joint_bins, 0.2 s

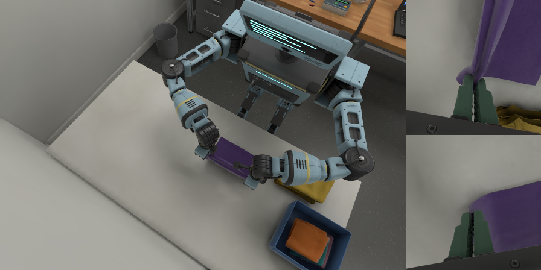R joints 119 25 -91 91 -90 90 -24, 538 -102 903, 0 0 -100, -100 2 0, 4. L joints 123 29 -96 92 94 -86 -28, 538 130 902, -1 0 -100, -100 1 1, 5. Torso joints 383. Base. Camera 854 73 1898, -35 -22 -91, -54 84 1

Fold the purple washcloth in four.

124 124 126 115 125 124 119 0 123 122 127 114 125 131 120 0 128 128 128 128
